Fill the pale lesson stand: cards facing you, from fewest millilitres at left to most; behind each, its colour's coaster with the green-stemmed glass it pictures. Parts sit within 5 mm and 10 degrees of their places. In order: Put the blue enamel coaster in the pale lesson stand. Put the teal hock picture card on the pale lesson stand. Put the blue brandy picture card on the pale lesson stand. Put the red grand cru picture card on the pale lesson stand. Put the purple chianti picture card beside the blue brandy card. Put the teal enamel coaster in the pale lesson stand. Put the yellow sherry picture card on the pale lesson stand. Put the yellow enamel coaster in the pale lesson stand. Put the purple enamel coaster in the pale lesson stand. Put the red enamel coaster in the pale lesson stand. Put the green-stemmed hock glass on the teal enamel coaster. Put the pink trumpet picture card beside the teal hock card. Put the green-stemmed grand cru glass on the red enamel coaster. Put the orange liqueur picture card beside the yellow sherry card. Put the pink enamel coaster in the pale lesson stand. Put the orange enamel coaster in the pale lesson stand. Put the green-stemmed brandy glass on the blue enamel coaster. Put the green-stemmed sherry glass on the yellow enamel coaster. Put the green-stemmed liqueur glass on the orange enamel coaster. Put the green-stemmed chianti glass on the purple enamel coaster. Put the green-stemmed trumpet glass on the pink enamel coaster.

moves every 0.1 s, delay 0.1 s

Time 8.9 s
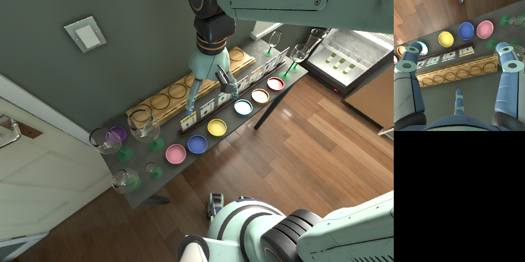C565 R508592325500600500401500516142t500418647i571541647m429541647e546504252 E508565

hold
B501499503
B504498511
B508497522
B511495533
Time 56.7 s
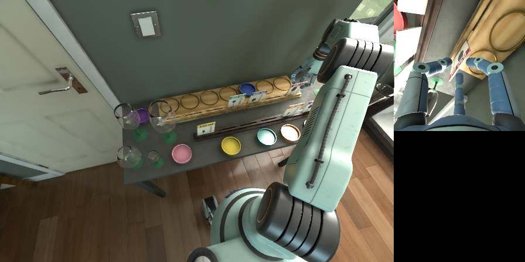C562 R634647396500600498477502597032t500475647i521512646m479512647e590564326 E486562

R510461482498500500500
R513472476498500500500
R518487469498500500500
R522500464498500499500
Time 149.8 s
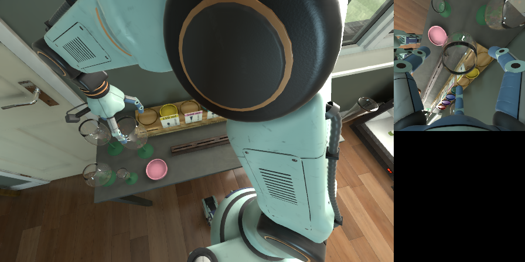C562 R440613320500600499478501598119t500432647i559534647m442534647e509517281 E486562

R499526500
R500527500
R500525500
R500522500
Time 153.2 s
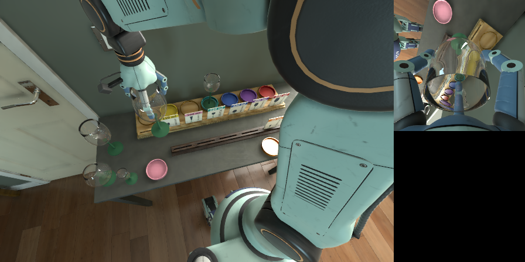C562 R466597333499600499478501598092t500442647i546525647m454525647e526509277 E486562

R547496524
R547498524i484494499m516494498
R548499524
R547500524
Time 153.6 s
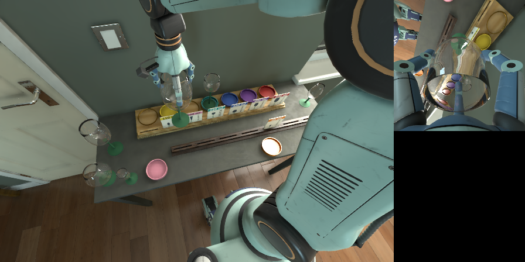C562 R487596343499600499478501598092t500442647i546526647m454525647e534507276 E486562

R547500524
R547500524
R548500525
R548500526
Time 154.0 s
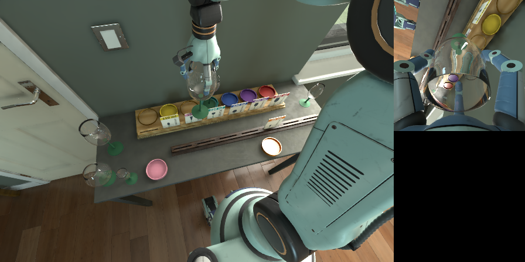C562 R508596353499600499478501598092t500443647i547526647m454525647e539507276 E486562

R547499526
R546499525
R547500525
R546500526
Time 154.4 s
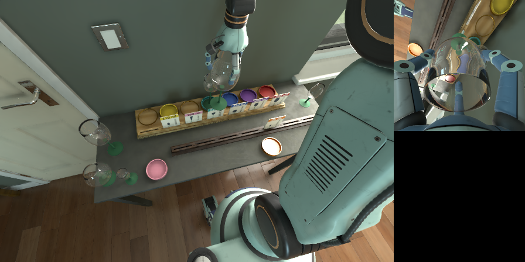C562 R529596363499600499478501598092t500443647i547526647m454525647e542508281 E486562

R546499526
R546500526
R546500526
R546500526
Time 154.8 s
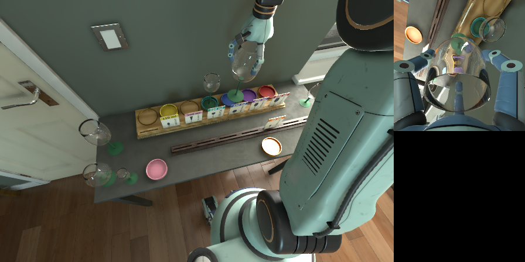C562 R552596376499600499478501598092t500443647i547526647m455525647e548513292 E486562

R546500526
R546501527
R545503527
R546506526
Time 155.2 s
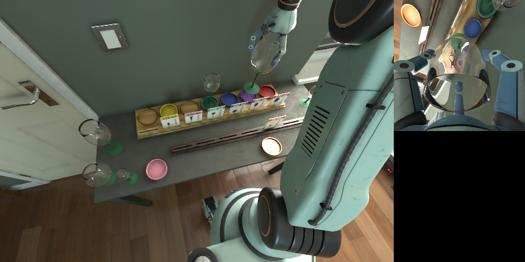C562 R570596385499600499478501598092t500443647i547526647m455525647e554518300 E486562

R546509526
R544513526
R542519524
R536526520
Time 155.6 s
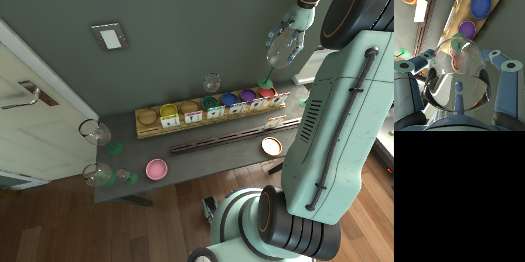C562 R590601396499600499478501598092t500443647i547526647m455525647e563529313 E486562

R527532516
R517532511
R509527505
R503519502
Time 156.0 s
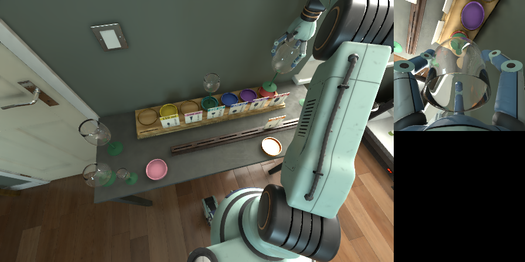C562 R601615402499600499478501598092t500443647i547526647m455525647e571542321 E486562

R500513500i483494498
R500510500
R500507500
R500504500
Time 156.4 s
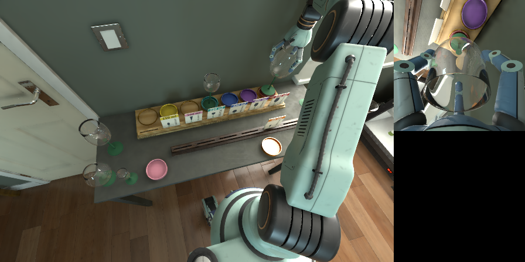C562 R602620402500600499478501598092t500443647i546526647m454525647e572543323 E486562

Rm516494498
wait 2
R499500500
R499502500
R499503500
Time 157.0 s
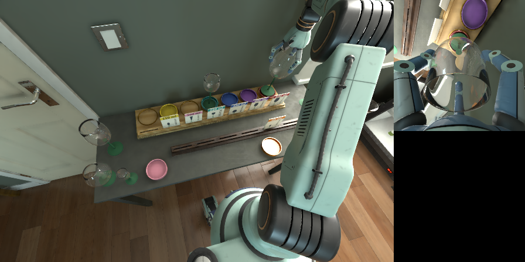C562 R601622403500600499478501598092t500443647i546526647m454525647e572544323 E486562

R500503500
R500503500
R500504499
R500504499
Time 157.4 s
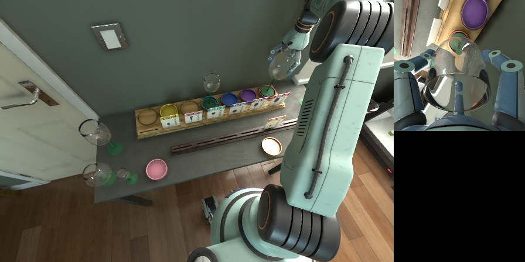C562 R601623402500600499478501598092t500443647i546526647m454525647e572544323 E486562

R500503500
R500503500
R500504500
R500504500
